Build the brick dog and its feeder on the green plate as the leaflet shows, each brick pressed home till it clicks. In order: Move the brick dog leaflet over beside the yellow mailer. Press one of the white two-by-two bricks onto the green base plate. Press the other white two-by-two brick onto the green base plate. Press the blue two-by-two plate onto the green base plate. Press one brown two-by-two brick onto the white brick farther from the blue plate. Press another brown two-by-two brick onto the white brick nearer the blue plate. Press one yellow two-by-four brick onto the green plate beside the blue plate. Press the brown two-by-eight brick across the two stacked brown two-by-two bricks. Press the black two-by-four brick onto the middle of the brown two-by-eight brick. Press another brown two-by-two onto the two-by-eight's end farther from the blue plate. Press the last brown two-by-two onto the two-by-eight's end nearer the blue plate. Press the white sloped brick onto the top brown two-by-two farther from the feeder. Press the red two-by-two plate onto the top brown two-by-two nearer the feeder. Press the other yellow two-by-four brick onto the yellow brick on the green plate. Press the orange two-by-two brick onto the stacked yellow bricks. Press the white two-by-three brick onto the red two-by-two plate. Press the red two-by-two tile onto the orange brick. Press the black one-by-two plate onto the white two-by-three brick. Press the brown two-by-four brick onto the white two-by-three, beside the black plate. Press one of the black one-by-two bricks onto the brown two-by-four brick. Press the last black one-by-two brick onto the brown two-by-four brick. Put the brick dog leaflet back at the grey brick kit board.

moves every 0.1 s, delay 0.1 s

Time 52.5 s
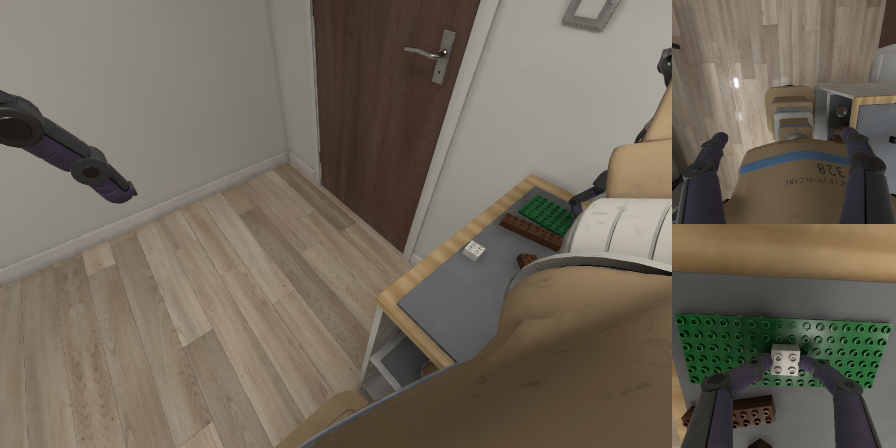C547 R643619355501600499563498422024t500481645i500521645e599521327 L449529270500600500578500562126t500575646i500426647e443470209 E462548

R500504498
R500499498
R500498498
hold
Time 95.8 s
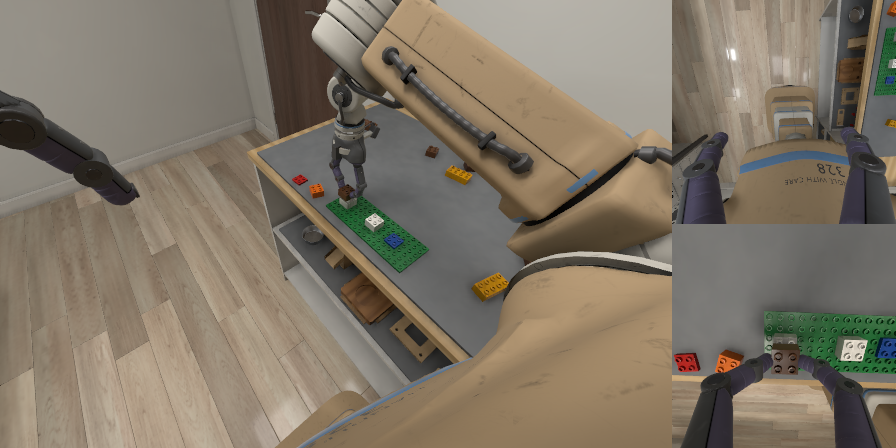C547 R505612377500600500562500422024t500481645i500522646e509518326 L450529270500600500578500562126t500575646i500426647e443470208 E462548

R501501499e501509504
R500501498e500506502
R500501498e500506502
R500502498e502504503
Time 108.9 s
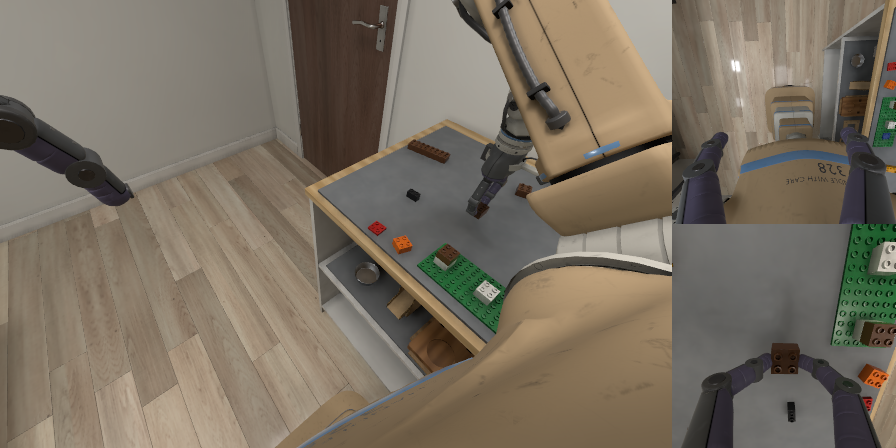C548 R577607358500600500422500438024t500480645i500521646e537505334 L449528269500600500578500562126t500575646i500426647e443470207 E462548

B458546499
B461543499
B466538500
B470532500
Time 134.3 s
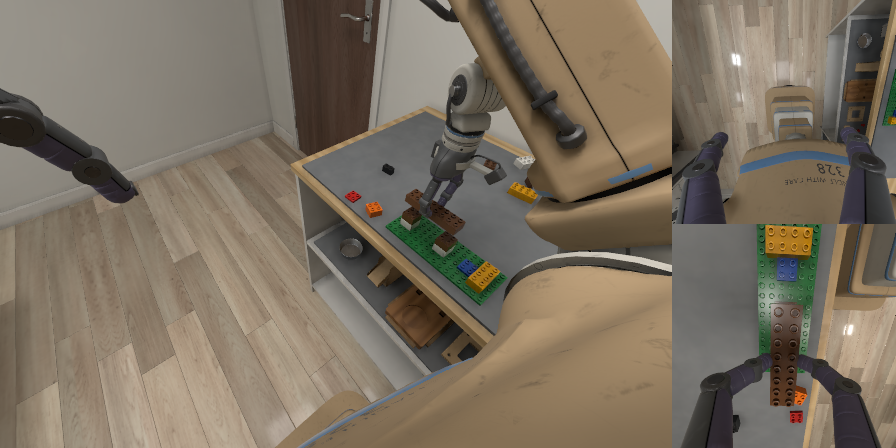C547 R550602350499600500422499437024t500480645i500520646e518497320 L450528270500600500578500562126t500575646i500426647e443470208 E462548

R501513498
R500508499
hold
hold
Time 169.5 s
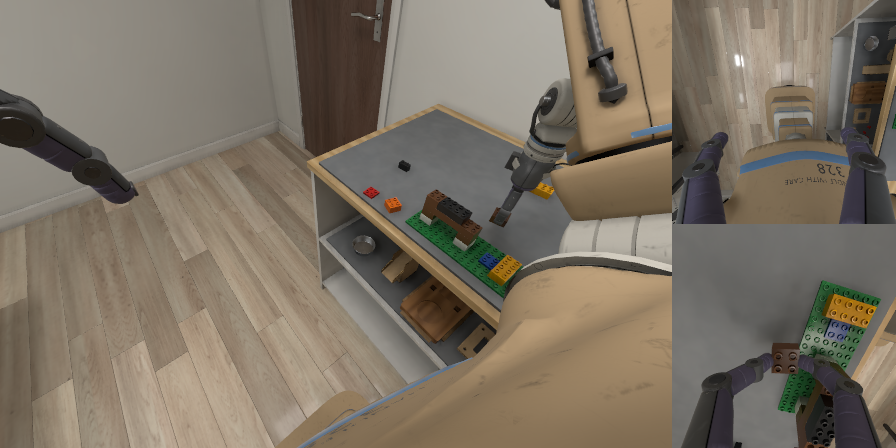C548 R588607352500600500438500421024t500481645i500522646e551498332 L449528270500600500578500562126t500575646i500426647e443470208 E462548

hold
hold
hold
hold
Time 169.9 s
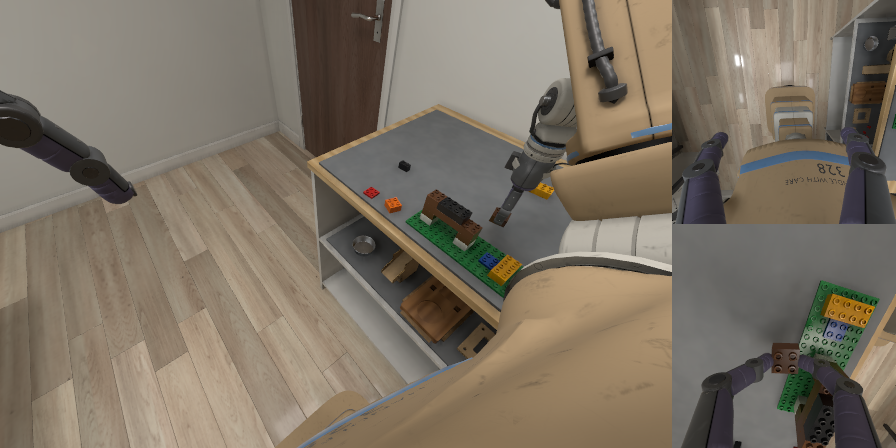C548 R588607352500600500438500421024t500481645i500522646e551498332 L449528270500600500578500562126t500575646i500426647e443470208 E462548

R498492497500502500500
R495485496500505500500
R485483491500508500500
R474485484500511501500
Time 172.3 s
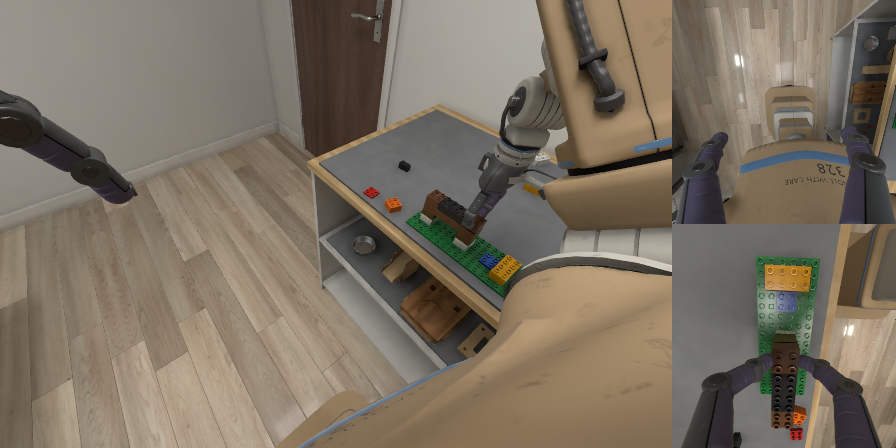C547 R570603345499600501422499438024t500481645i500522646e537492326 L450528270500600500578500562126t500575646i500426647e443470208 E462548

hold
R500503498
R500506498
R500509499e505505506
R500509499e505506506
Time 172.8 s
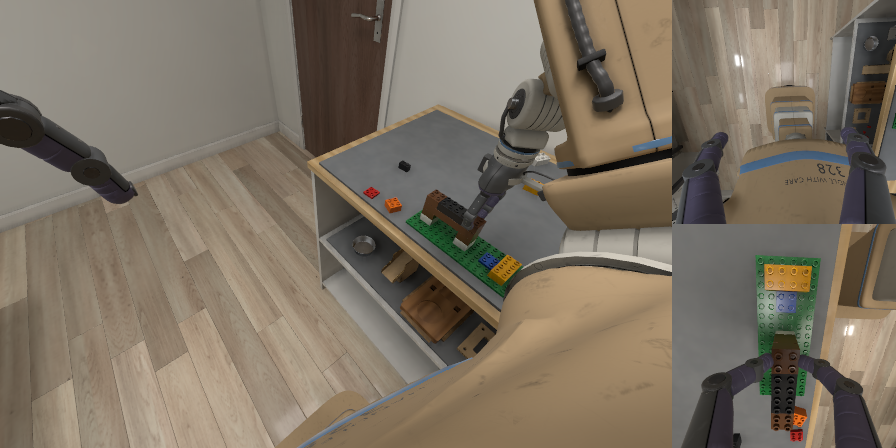C547 R570604345499600501422500438024t500481645i500522646e537493327 L450528270500600500578500562126t500575646i500426647e443470209 E462548

R500509498
R500508498
R500503499
R500498498
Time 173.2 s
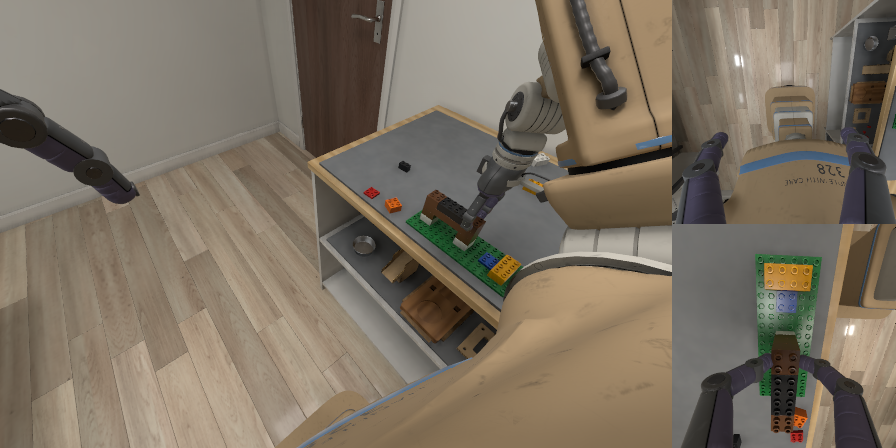C547 R571605346499600501422500438024t500481645i500522645e539493328 L450529270500600500578500562126t500575646i500426647e443470210 E462548

R500498498
hold
hold
R500498498t500525488i500463481
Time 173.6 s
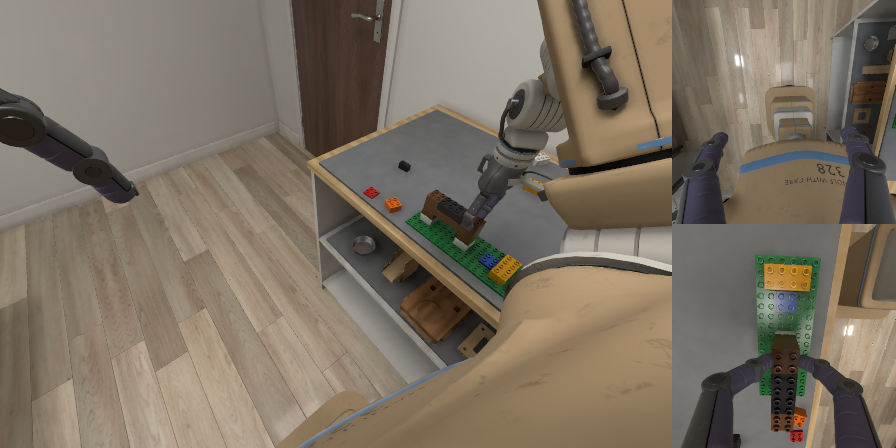C547 R570604345499600501422499438024t500481645i500522646e538492326 L450528270500600500578500562126t500575646i500426647e443470209 E462548

Rt500509497i500486496
R500497499t500499500i500501500
R500496499t500497500i500503500
R500490499t500496500i500504500
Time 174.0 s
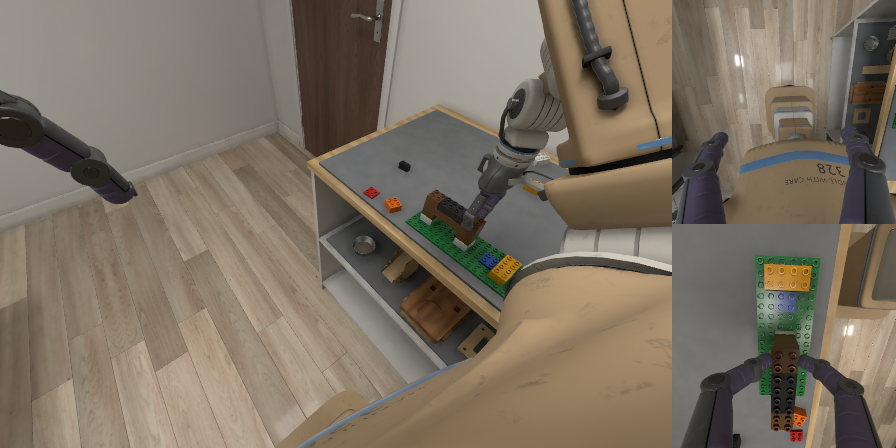C547 R570604345499600500422499438029t500478645i500524646e538492326 L450528270500600500578500562126t500575646i500426647e443470208 E462548

R502483499500499500500t500490500i500508500
R515483502500490500500
R531488507500480500500
R544496511500472500500i500502500
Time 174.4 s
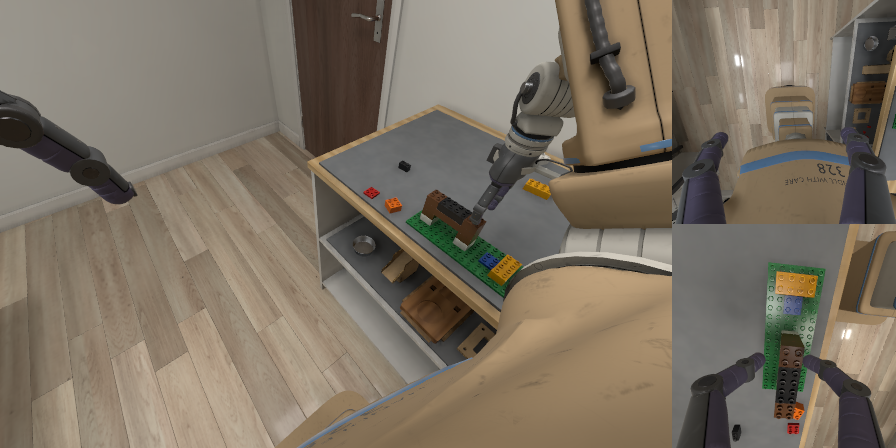C547 R577598347499600500432499427046t500469645i500531646e542490325 L450528270500600500578500562126t500575646i500426647e443470209 E462548

R550502513500468500500
R552505513500467499500t500500501
R553507513501467499500
R553508513501467499500
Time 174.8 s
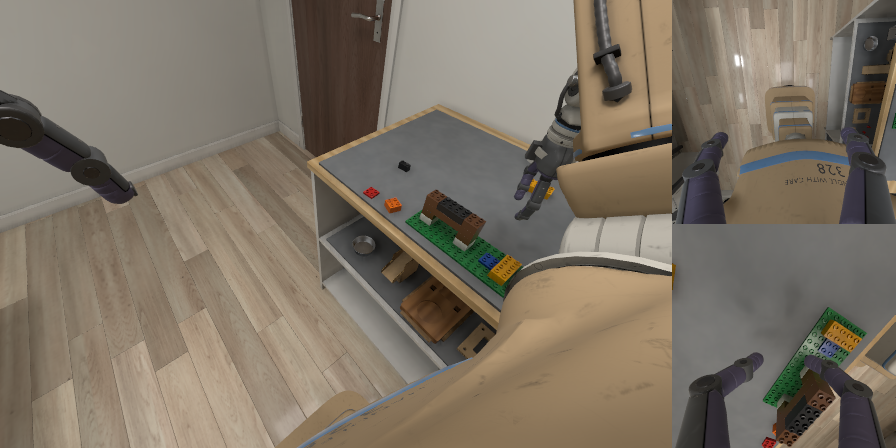C548 R596600352499600499468499405047t500468646i500531646e554495330 L450528270500600500578500562126t500575646i500426647e443470208 E462548

R553509513501466499500e546525507
R552509513501467499500
R552509513501467500500
R552509513501467500500
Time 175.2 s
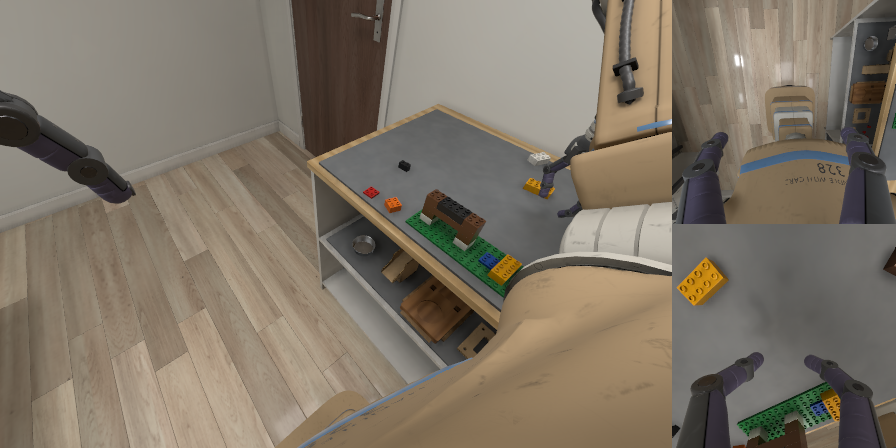C548 R622605359499600498523498403047t500468646i500531646e579509334 L449528270500600500578500562126t500575646i500426647e442470208 E462548

R550510513502467500500
R547509512502470499500
R541508511502474499500
R528505507502482499500
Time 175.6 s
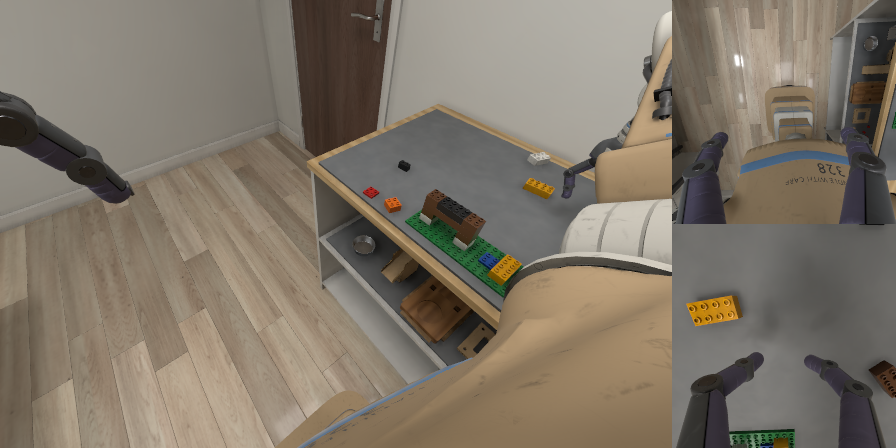C548 R642610365499600498563499423047t500468646i500531646e601526326 L449528270500600500578500562126t500575646i500426647e442470208 E462548

R518502504502489499500
R509499502501494499500
hold
hold
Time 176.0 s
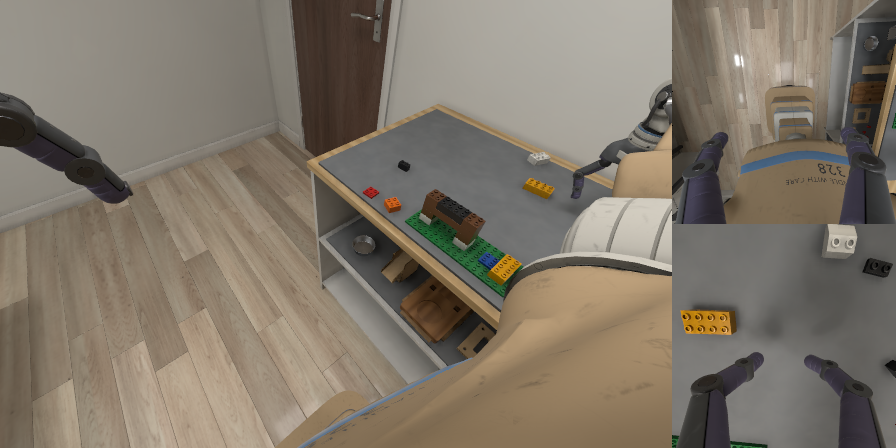C547 R647611367500600499571500430047t500468646i500531646e606533322 L449528270500600500578500562126t500575646i500426647e442470208 E462548

hold
hold
B498494500
B496485500
B493475500
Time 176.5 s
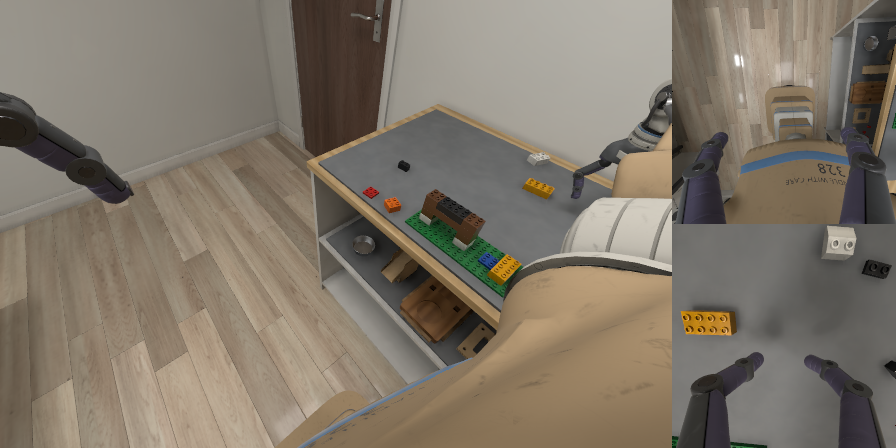C547 R647610367500600500571499430047t500468646i500531646e608533322 L449528270500600500578500562126t500575646i500426647e444470209 E462548

B490466499
B488459499
B488457499
B488458499
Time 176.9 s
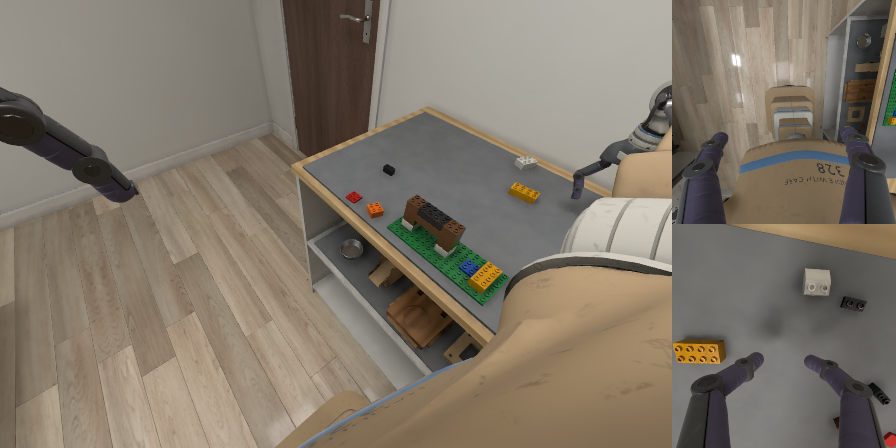C547 R647611367500600500571500430047t500468646i500531646e609534322 L450528270500600500578500562126t500575646i500426647e445470210 E462548

B488460499
B490465499
B493474500
B495483500
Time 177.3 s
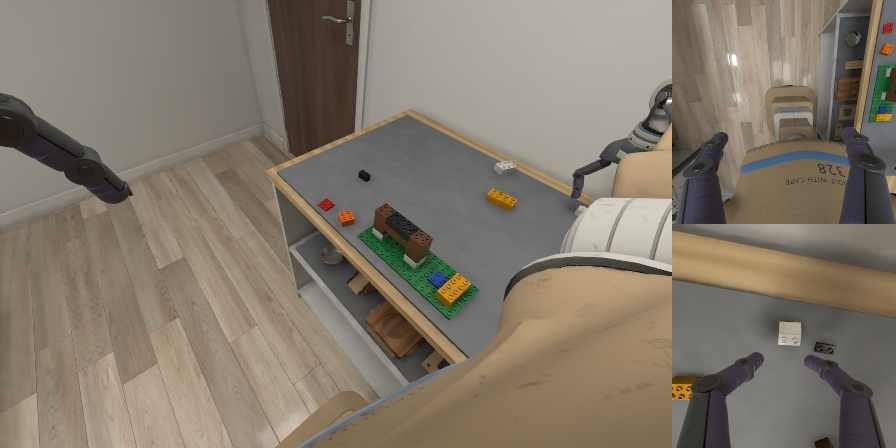C548 R646611367500600500571500430047t500468646i500531646e606533322 L449528269500600500578500562126t500575646i500426647e442470208 E462548

hold
hold
hold
hold
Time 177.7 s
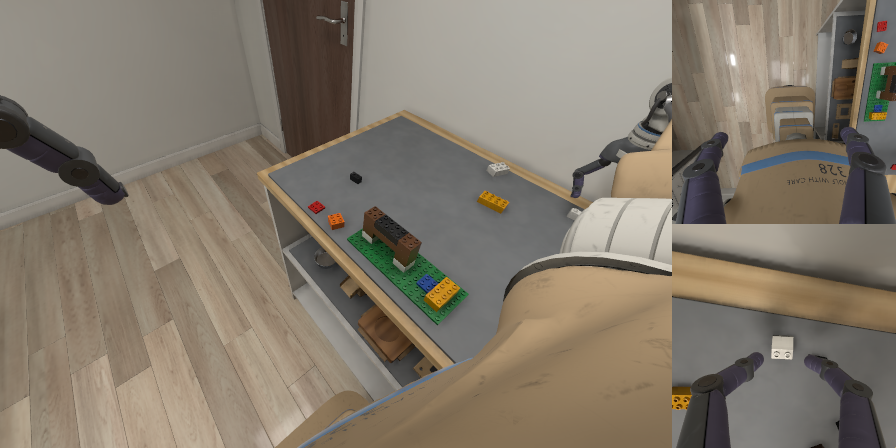C547 R647610367500600500571500430047t500468646i500531646e606533322 L448528269500600500578500562126t500575646i500426647e442470208 E462548

hold
hold
hold
hold
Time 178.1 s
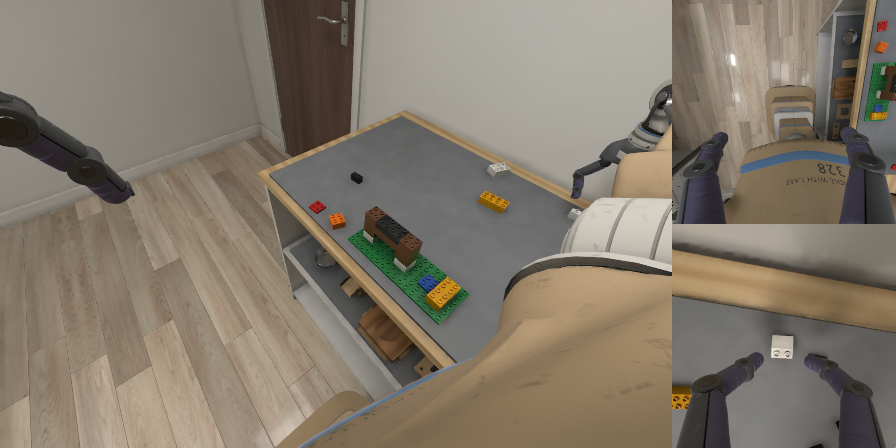C548 R647611367500600500571500430047t500468646i500531646e606533322 L449528270500600500578500562126t500575646i500426647e442470208 E462548

R497501497
R496507497500501500500
R497514497
R498518498501501500500
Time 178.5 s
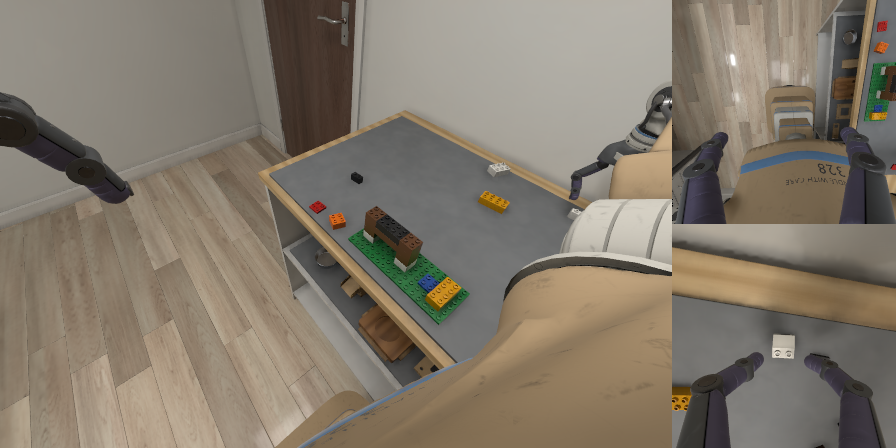C547 R646613367500600499571499429047t500468646i500531646e606533322 L449528270500600500578500562126t500575646i500426647e442470208 E462548

R499515497
R499508497 L500499498
R499503498
hold
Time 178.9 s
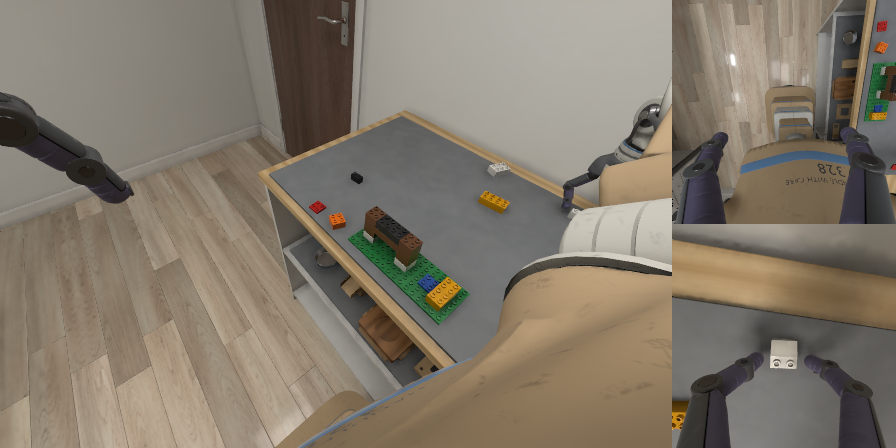C548 R646620366500600500570500429047t500468646i500531646e605536323 L449528270500600500578500562126t500575646i500426647e442470208 E462548

hold
R499497498500500500500
hold
hold
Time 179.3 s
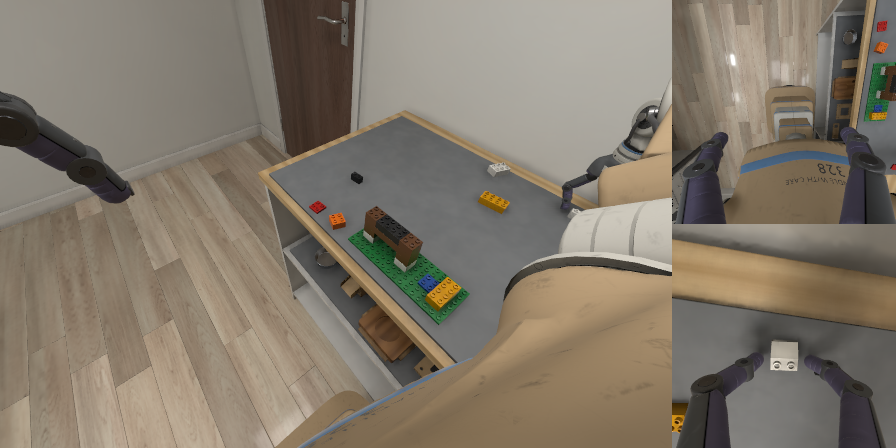C547 R646620367500600500570500429047t500468646i500531646e605536323 L449528270500600500578500562126t500575646i500426647e442470208 E462548

hold
hold
R499497497
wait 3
Rt500506500i500496501
hold
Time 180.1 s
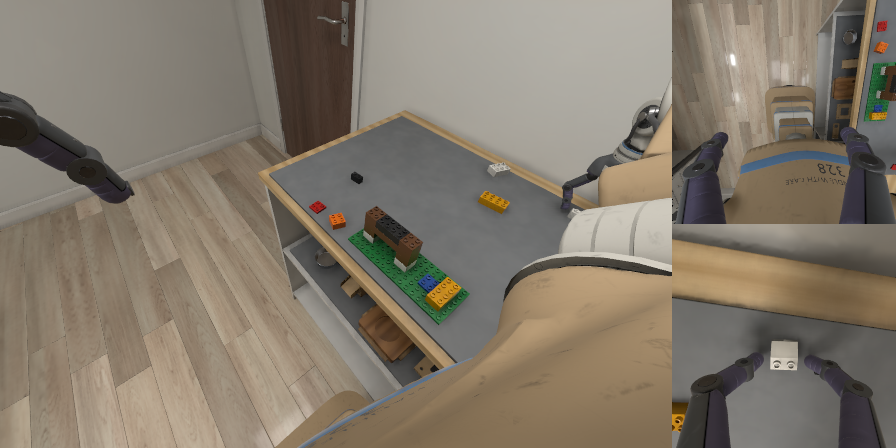C547 R646620366500600500570500429047t500468646i500531646e605536323 L449528270500600500578500562126t500575646i500426647e442470208 E462548

R499498497t500506499i500495500
Rt500506500i500494500
Rt500505500i500494500
Rt500505500i500495500
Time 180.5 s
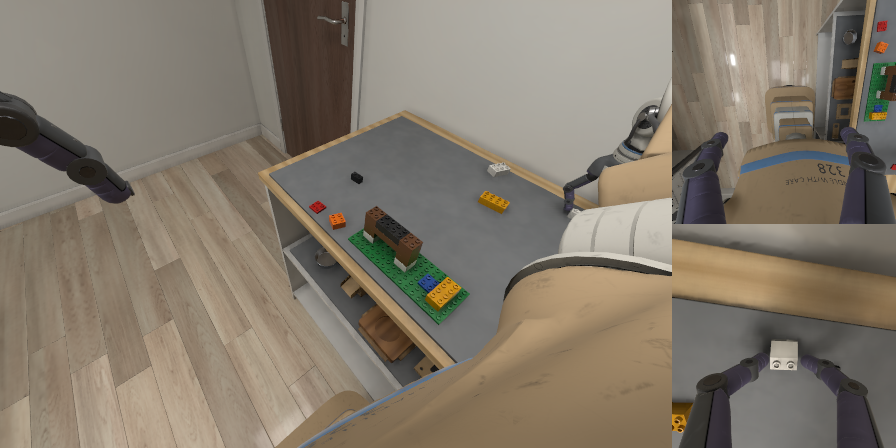C547 R646620366500600500570500429032t500476646i500526647e605536323 L449528270500600500578500562126t500575646i500426647e442470208 E462548

Rt500505500i500495500
Rt500507498i500489497
Rt500520491i500470487
Rt500531483i500456473
R499493497500501500500t500533481i500453470
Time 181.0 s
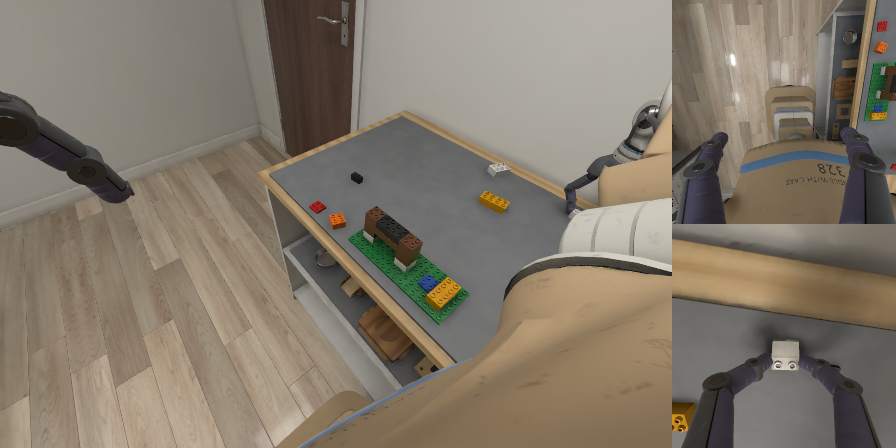C547 R646620366500600500570500429025t500480646i500522647e605536323 L449528270500600500578500562126t500575646i500426647e442470208 E462548

R499485497500503500500t500533482i500452470
R496475498500509500500t500532482
R491463498500517500500
R481456496500525500500
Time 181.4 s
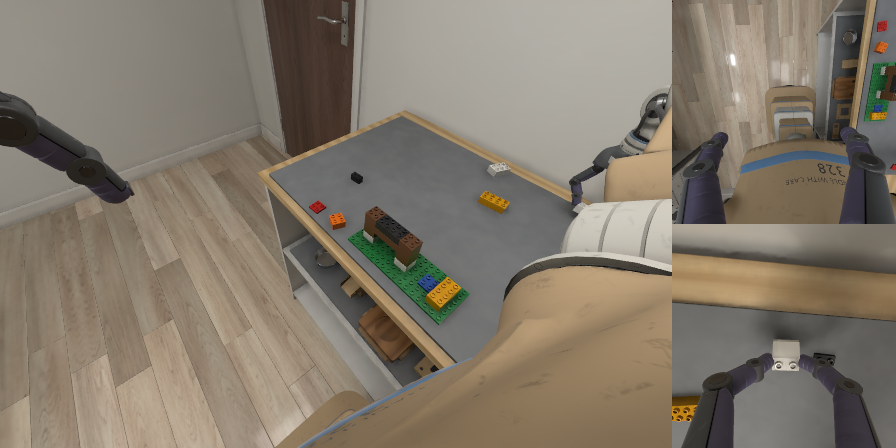C548 R645613366500600500563500422024t500481645i500522646e604533323 L449528270500600500578500562126t500575646i500426647e442470208 E462548

R469455495500530500500
R459462495500531500500
R451470495499532500500
R446479495499532501500
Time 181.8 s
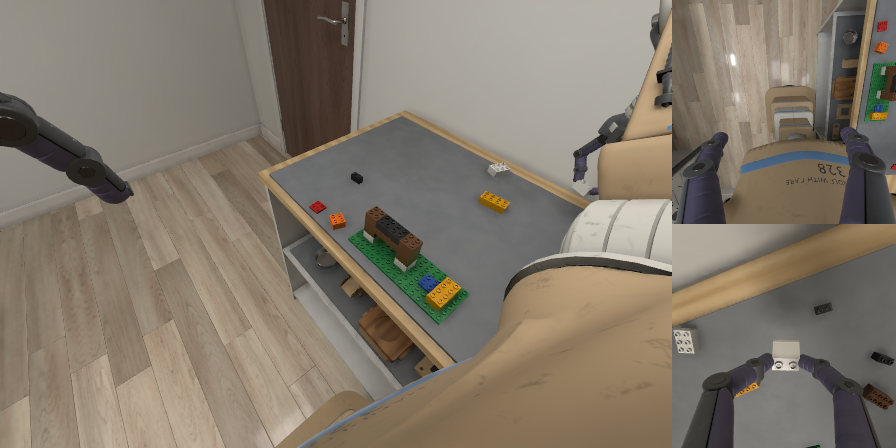C547 R631596365501600501524501403024t500481645i500522646e590511329 L449528270500600500578500562126t500575646i500426647e442470208 E462548

R443485494499532501500
R442489494499532501500
R442493494499531501500
R441496494499532501500
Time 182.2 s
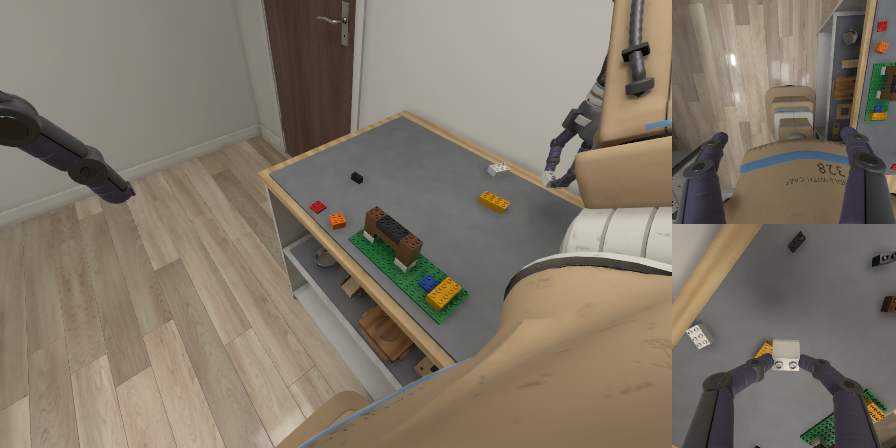C548 R607590364501600501476501403024t500481645i500522646e568497330 L449528270500600500578500562126t500575646i500426647e443470208 E462548

R442498495499531501500
R445499495500530501500
R452500495500527501500
R462501496499522501500e481493491
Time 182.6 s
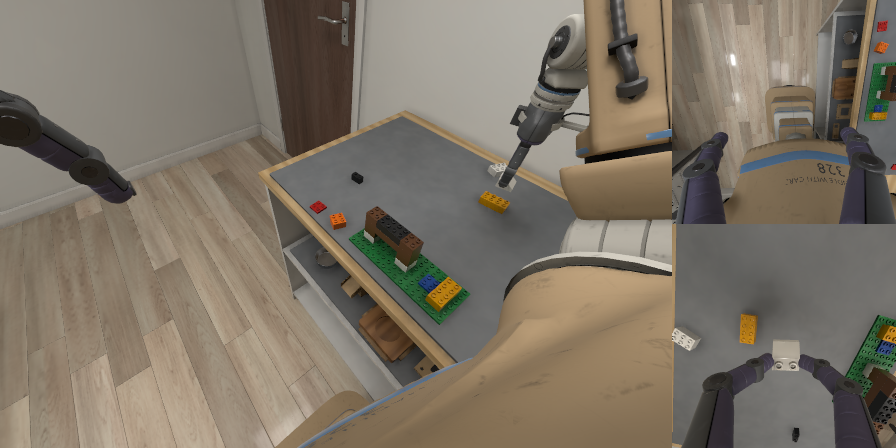C547 R581590362500600501432501426024t500481645i500522646e546489325 L450528270500600500578500562126t500575646i500426647e443470208 E462548

R474500497499515500500e489495494
R485499498500508500500
hold
R498499498500501501500
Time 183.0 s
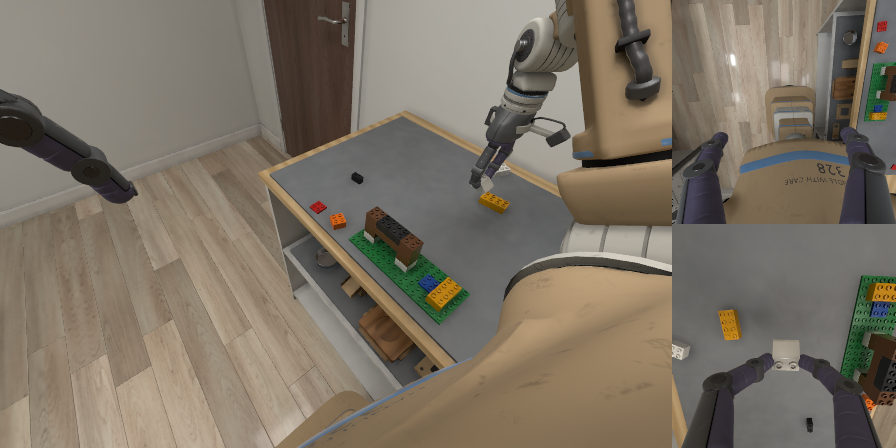C547 R574590361501600500422501437024t500481645i500522646e542488323 L450528270500600500578500562126t500575646i500426647e443470208 E462548

hold
hold
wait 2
R501499499
hold
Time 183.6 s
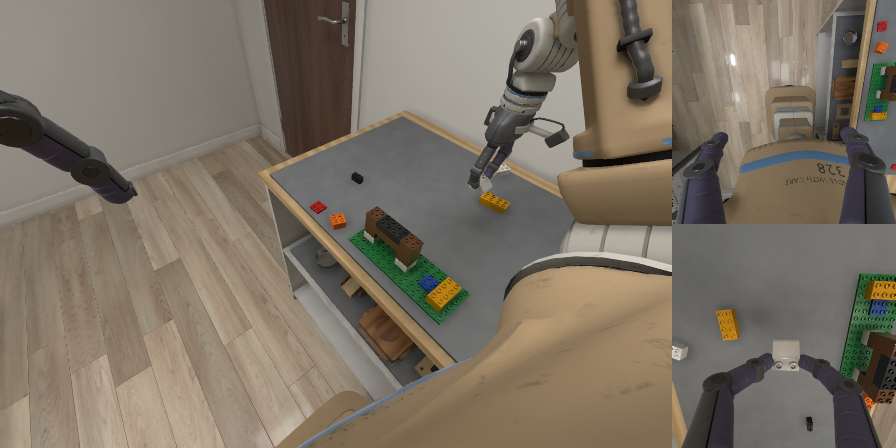C547 R574590361500600500422500437024t500481645i500522646e543488323 L450528270500600500578500562126t500575646i500426647e443470208 E462548

hold
R500498499
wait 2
B503506500
B509517500
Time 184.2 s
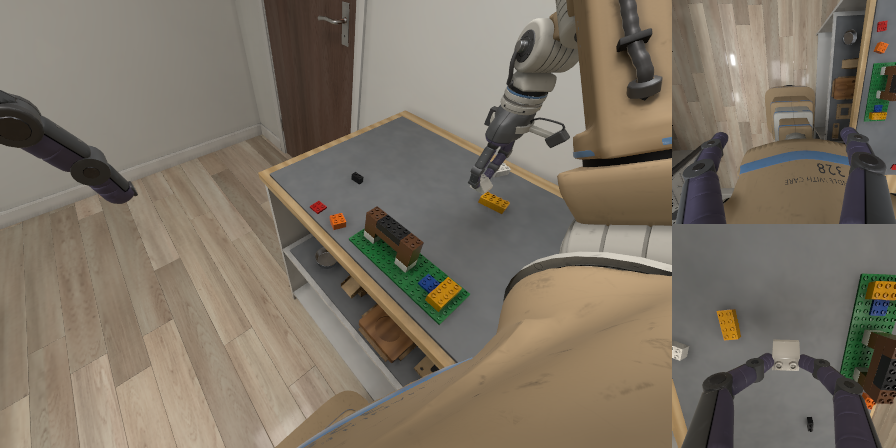C548 R574591361500600500422500437024t500481645i500522646e542488323 L450528270500600500578500562126t500575646i500426647e442470208 E462548

B515530500
B520541499
B524548499
B527553500
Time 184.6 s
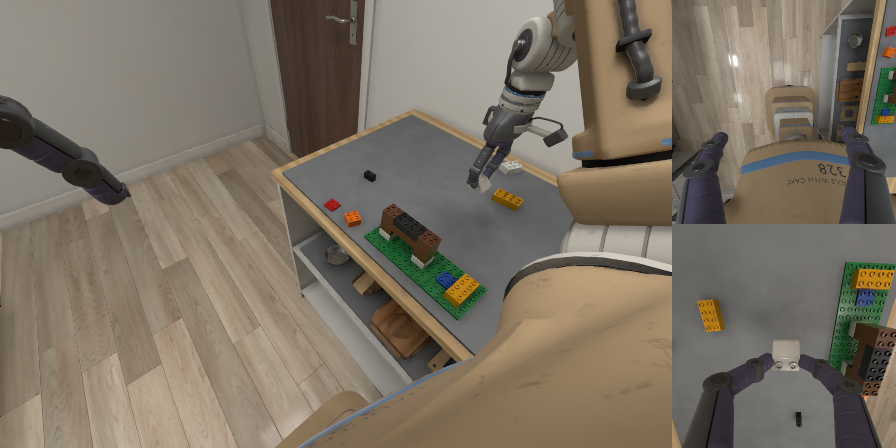C548 R573591361500600500422500437024t500481645i500522646e541488322 L448528269500600500578500562126t500575646i500426647e441470208 E462548

B528556500
B527554499
B526551499
B522544500
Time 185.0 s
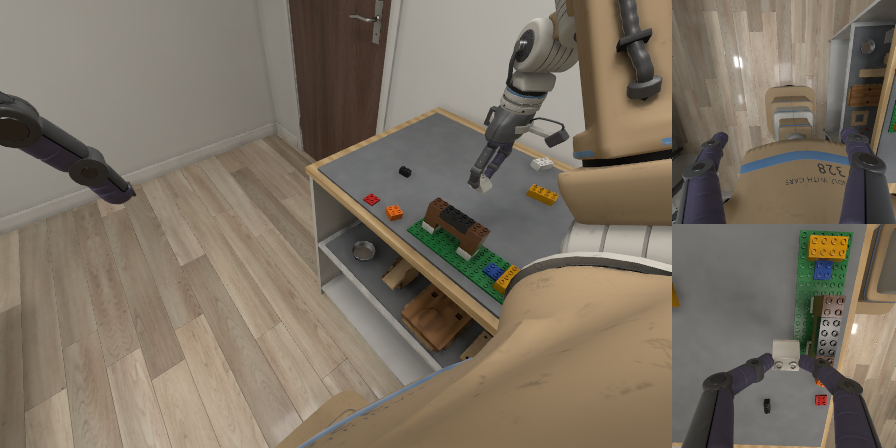C547 R574591361500600500422500437024t500481645i500522646e541488323 L450528270500600500578500562126t500575646i500426647e441470208 E462548

Rt500531483i500452469 B517535500
B511522500
B505510500
hold
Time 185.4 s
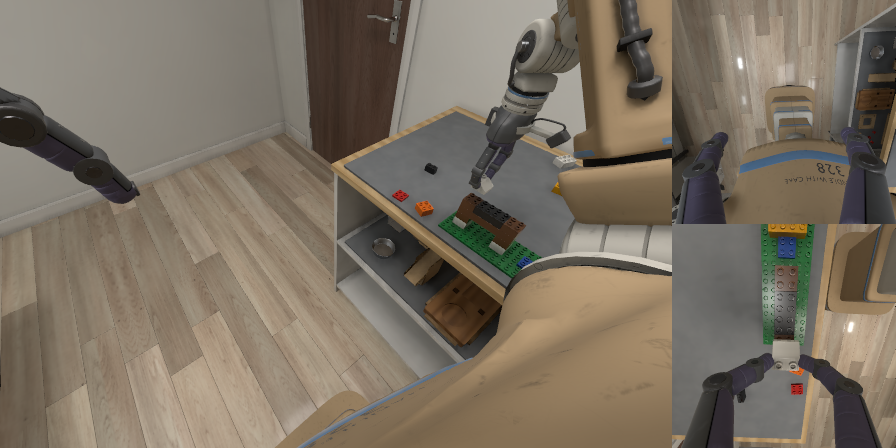C547 R575590361500600500422500437024t500481645i500522646e545488324 L450528270500600500578500562126t500575646i500426647e445470209 E462548

hold
hold
hold
hold
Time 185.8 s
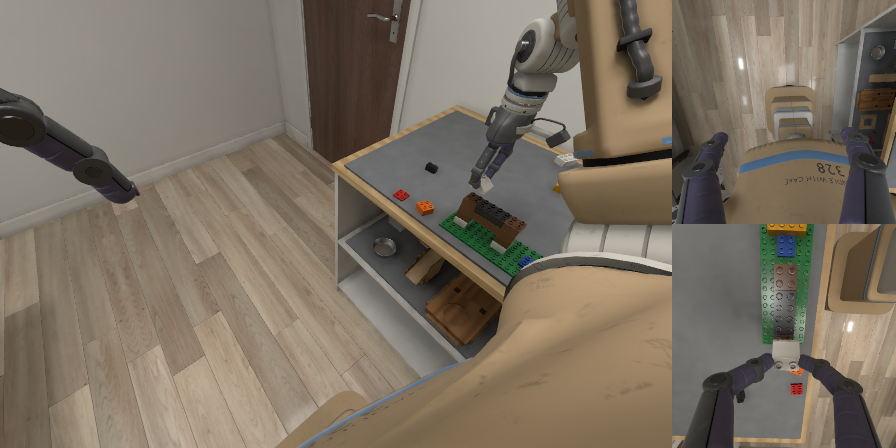C548 R574591361500600500422500437024t500481645i500522646e543488323 L450528270500600500578500562126t500575646i500426647e443470208 E462548

hold
hold
R502505500500500501500
R502510502
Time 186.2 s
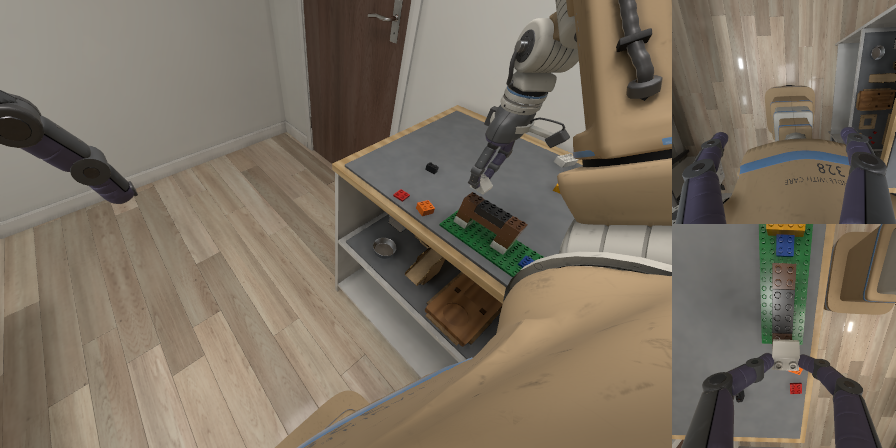C547 R574591361500600500422500437024t500481645i500522646e544489324 L450528270500600500578500562126t500575646i500426647e443470208 E462548

R501513502500500501500
R501512500500500501500
R500506498
R500501498
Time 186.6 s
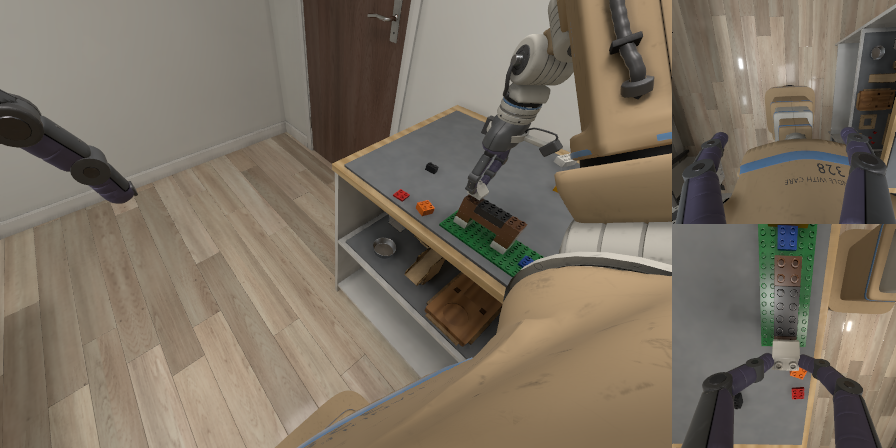C548 R575596362498600499422498437024t500481645i500522646e545491327 L450528270500600500578500562126t500575646i500426647e443470208 E462548

hold
hold
R500500499
R500502499
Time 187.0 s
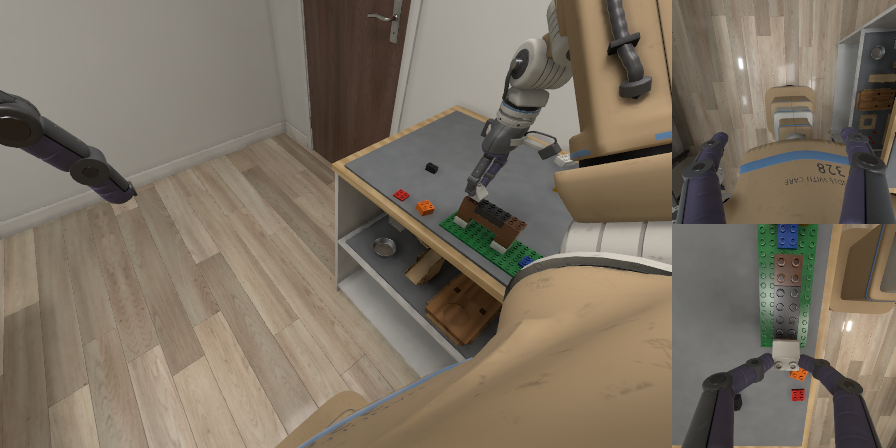C547 R575597362498600500422498437024t500481645i500522646e545492327 L450528270500600500578500562126t500575646i500426647e443470208 E462548

R500502499
R500501499
R500501499
R500501498500500500500
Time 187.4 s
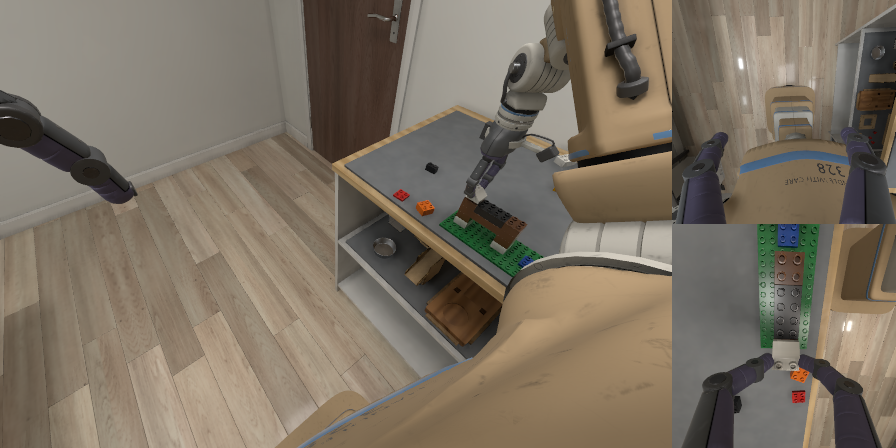C547 R575599362498600499422498437024t500481645i500522646e546493328 L450528270500600500578500562126t500575646i500426647e443470208 E462548

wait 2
R499500498
R499499498
R498499498
R498500498
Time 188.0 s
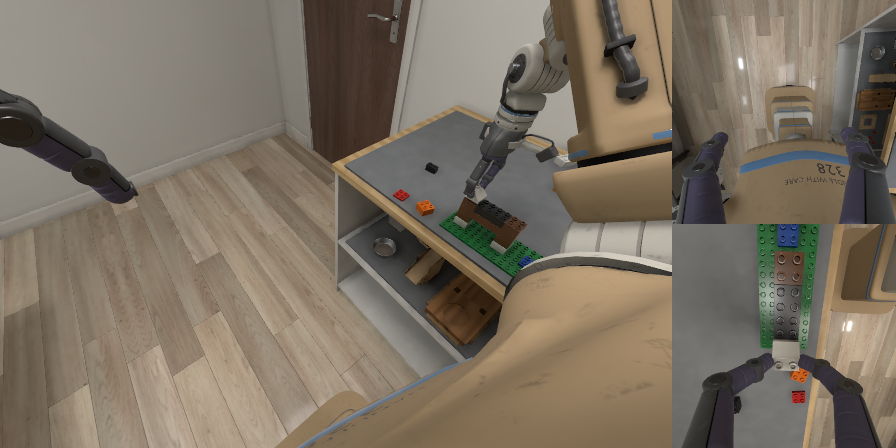C547 R574599362498600499422498437024t500481645i500522646e545493328 L450528270500600500578500562126t500575646i500426647e443470208 E462548

R500503498
R500506498
R500509498
R501510498
